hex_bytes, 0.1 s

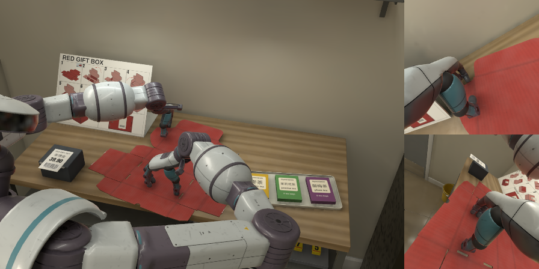R -119 1035 1107, 1 100 4, -89 -1 45, 85, tips 22 5 153, 31 110 155, 6 111 155. L -130 1038 1451, -1 100 -7, -13 -7 -99, 28, tips 24 -26 133, 24 -93 137, 9 -54 92. Base. Camera 1057, 1 59 81, 100 -2 0

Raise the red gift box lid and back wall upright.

8008008008008008004A380380D8018008008008008008007EE838778800800800E4A80080080080380D7F7800800800800800800
